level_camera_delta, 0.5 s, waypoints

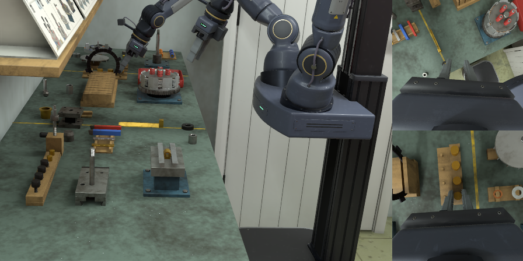R -246 475 2019, -50 87 -5, -9 0 100, 20. L 16 313 1533, -38 91 18, 42 -1 91, 30. Base. Camera 507, 2 33 94, 100 -7 0

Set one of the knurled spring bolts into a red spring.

R506465486500494500480 L500500500500500500500 B500500500
